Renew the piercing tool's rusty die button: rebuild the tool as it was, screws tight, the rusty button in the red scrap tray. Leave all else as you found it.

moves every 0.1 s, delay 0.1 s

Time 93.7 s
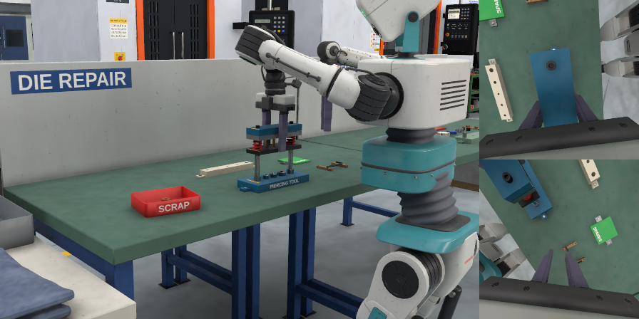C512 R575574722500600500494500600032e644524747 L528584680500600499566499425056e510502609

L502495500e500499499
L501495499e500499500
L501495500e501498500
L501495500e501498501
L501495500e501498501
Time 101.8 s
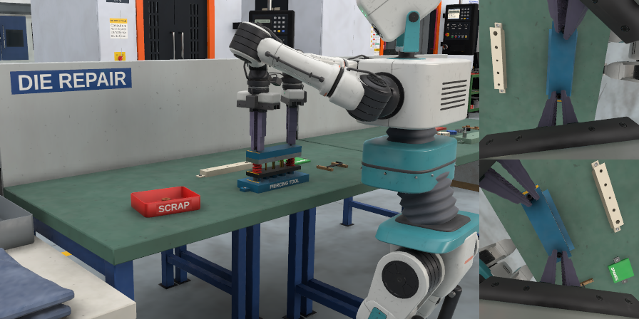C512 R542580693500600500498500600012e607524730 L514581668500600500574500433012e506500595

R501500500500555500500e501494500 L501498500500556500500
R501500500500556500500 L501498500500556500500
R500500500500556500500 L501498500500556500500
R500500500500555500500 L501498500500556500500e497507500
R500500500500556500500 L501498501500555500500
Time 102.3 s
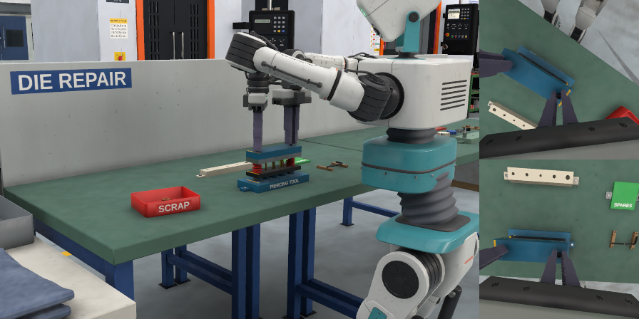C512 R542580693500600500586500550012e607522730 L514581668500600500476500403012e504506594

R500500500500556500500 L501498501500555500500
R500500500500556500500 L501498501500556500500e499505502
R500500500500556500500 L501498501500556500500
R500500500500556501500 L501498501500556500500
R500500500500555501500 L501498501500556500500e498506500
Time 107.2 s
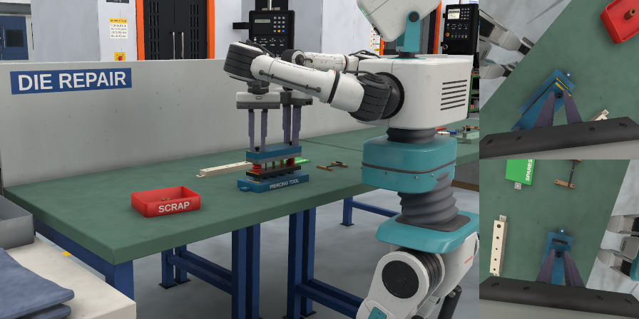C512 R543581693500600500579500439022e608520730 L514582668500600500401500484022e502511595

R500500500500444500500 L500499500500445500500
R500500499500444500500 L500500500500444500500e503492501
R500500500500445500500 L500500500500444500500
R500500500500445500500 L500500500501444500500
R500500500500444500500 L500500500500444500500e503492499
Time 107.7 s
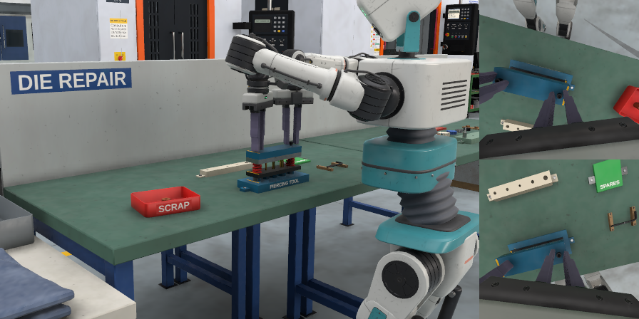C512 R543581693500600500591500540022e607522730 L514581668500600500466500406022e503507595

R500500500500444500500 L500500500500444499500
R500500500500444500500e500499500 L500500501500444500500e503491500
R500500500500444500500 L500500500500444500500
R500500500500447500486 L500500500500447500486e504490500
R500501500500458500500 L500500500500459500500
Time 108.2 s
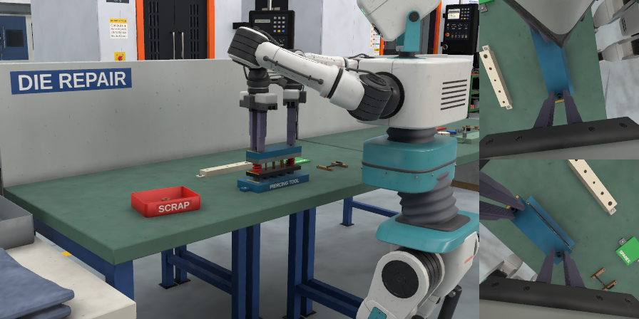C512 R543581693500600500508500600022e607523730 L514582668500600500567500426022e505503595

R500500500500472500500 L500499500500472500500
R500500500500486500500 L500500500501486500500
hold
L500500500500500500496
R500500500500500500496
hold
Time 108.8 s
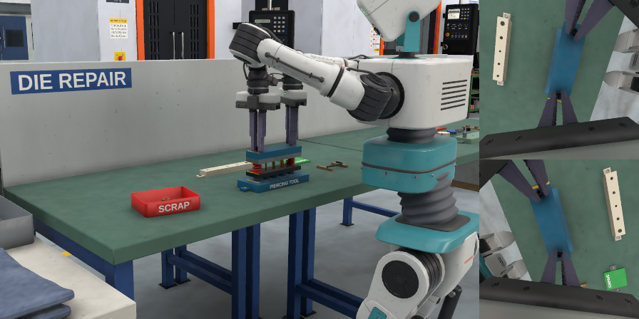C512 R543581693500600500472500596012e607524730 L514582668500600500589500454012e506501595

hold
R500500500500524500500 L500499500500524500500
R500500500500548500500 L500498500500548500500e498505500
R500500500500555500500 L500498500500555500500
R500500500500556500500 L500498500500555500500
R500500500501556500500 L500498500500555500500
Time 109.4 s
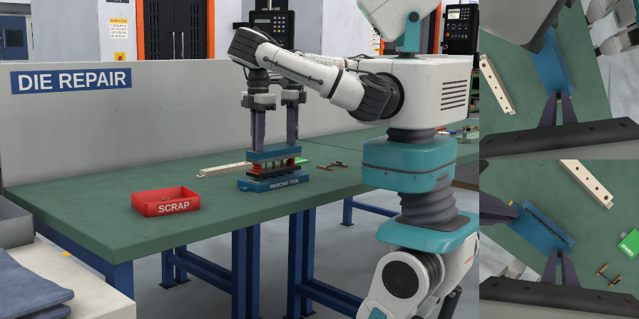C512 R543581693500600500539500592012e607524730 L514582668500600500540500408012e505503595

R500500500501556500500 L500498501500556500500e498506500
R500500500500556500500 L500498501500556500500
R500500500500555500500 L500498501500556500500
R500500500500555500500 L500498501501556500500e498505499
R500500500500556500500 L500498501501555500500
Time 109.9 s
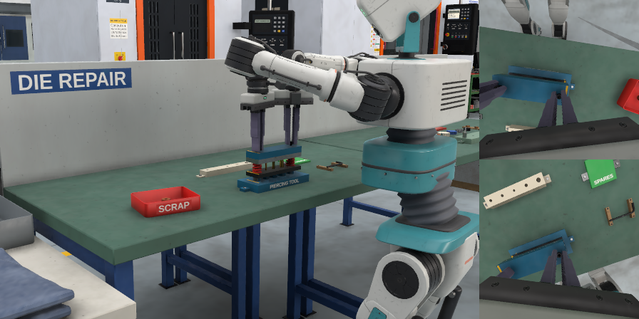C512 R543581693500600500599500510012e607522730 L514582668501600499438500421012e503509595

R500500500500556500500 L500498501501555500500
R500500500500556500500e502493500 L500498501501556500500e498505500
R500500500500556500500 L500498501501556500500
R500500500500556500500 L500498501501556500500
R500500500500556500500 L500498501500556500500e499505501
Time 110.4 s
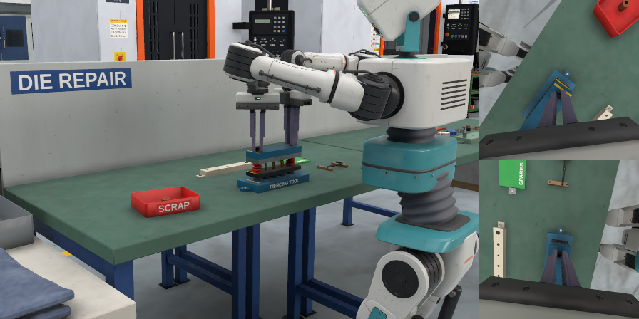C512 R542581693500600500556500417012e608519730 L514582668501600500401501517012e502512594

R501500500500555500500 L500498501500556500500
R501500500500555500500 L500498501501556500500
R501500500500556500500 L500498501501556500500e499504499
R501500500500556500500 L500498501501555500500
R501500500500556500500 L501498501501555500500
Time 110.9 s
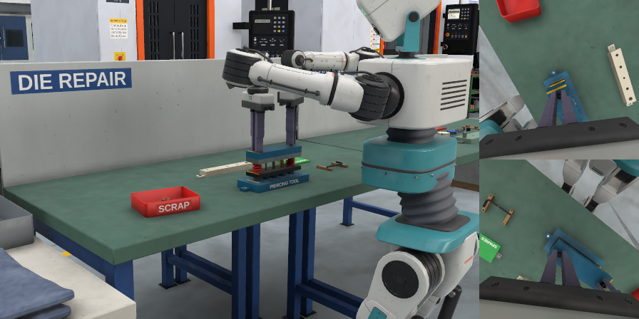C512 R542581693500600500454500411012e608517730 L514582668500600499468501595012e501515595

R500500500500556500500 L501498501501556500500e500501501
R500500500500556500500 L501498501501556500500
R500500500500556500500e500490497 L501498501501556500500
R500500500500556500500 L501498500501556500500
R500500500500555500500 L501498500500556500500
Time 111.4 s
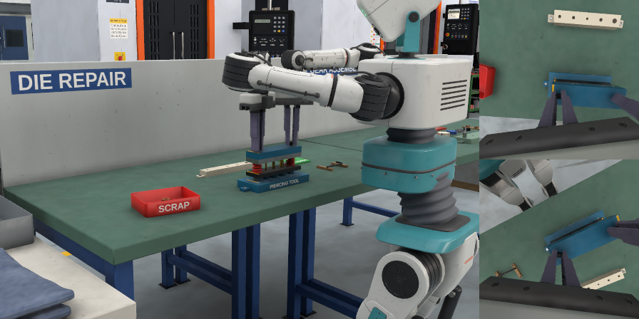C512 R543581693500600500400500498012e609513729 L514582668500600500568500574012e501518595

R500500500500553500510 L500498500500554500510e500501501
R500500500500542500500 L500498500500542500500
R500500500500528500500 L500498500500528500500
R500500500500514500500 L500498500500514500500
hold
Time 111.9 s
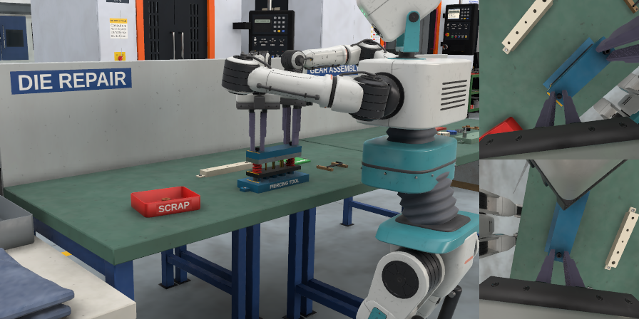C512 R542581693500600500427500569022e609510728 L514581669500600500600500505022e500520595

hold
R500500500500500500500
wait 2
R500499500500476500500 L500500500500476500500
R500500500500452500500 L500500500500453500500
R500500500500445500500 L500500500500445500500e501494499
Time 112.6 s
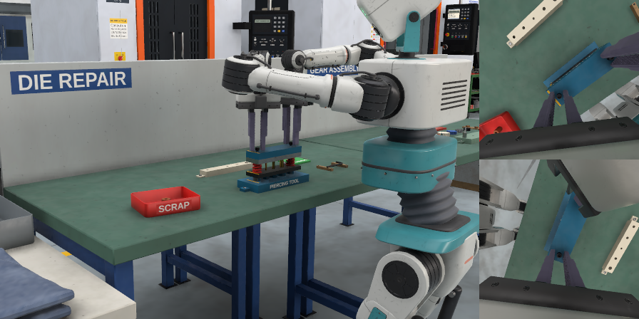C512 R543581693500600500413500549022e609510728 L514581668500600500596500529022e500520595

R500500500500445500500 L500500500500444500500
R500500500500444500500 L500500500500444500500
R500500500500444500500 L500500500500444500500e501494499
R500500500500444500500 L500500500500444500500
R500500500501444500500 L501499500500445500500
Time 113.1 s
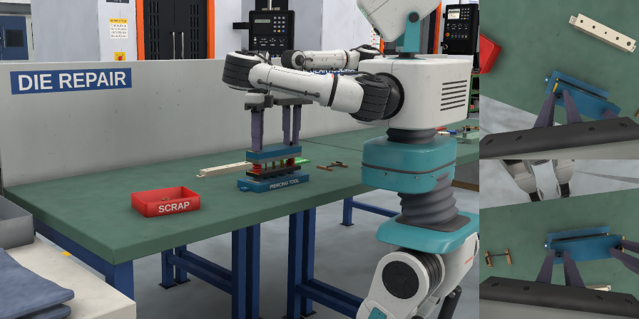C512 R543581693500600500415500447022e609515729 L514581668500600500520500598022e501517595

R500500500500444500500 L500500500500445500500e501494500
R500500500500444500500 L500500500500444500500
R500500500500445500500 L500500500500444500500
R500501499500444500500 L500500500500444500500e502493500
R500500500500444500500 L500500500500444500500
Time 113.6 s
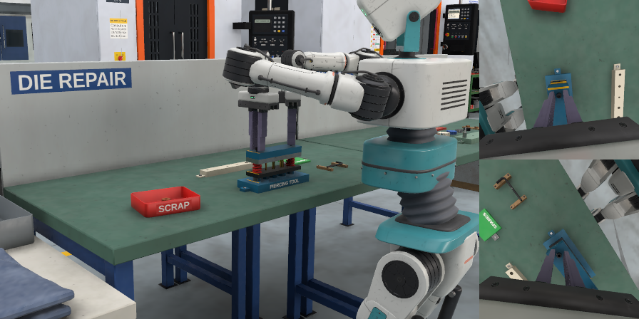C512 R543581693500600500506500400022e608518730 L514581668500600500424500565022e501515595

R500499500500444500500 L500499500500444500500
R500500500500444500500 L500500500500444500500e501494498
R500501500500445500500 L500500500500444500500
R500500500500445500500 L500500500500445499500e502492499
R500500500500444500500 L500500500500445500500
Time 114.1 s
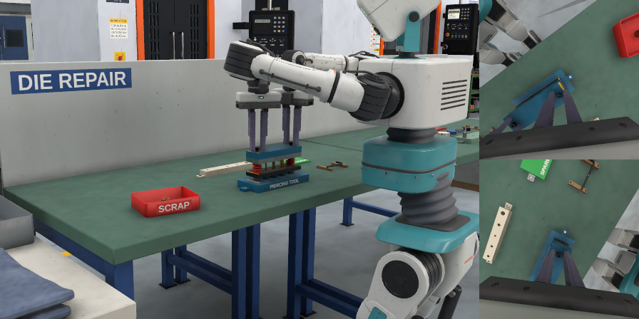C512 R543581693500600500590500457022e608521730 L514581668500600500407500464022e502511595

R500500500500444500500 L500500500500444500500
R500500500500444499500 L500500500500444500500e502493499
R500500500500444499500 L499500500500444500500
R500500500500444500500 L500500500500444500500e503492500
R500500500500444500500 L501500500500444500500
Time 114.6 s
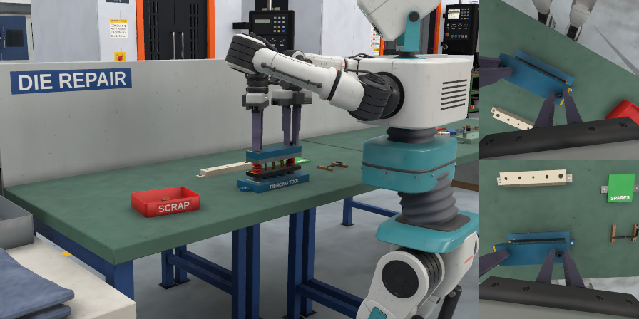C512 R543581693500600500580500559022e607523730 L514581668500600500488500401022e503507595

R500500500500445500500 L500499500500445500500e504490500
R500500500500445500500 L500500500501445500500
R500500500500446500486 L500500500501446500486
R500500500500458500500 L500500500500458500500
R500500500500472500500 L500500500500472500500e503493501
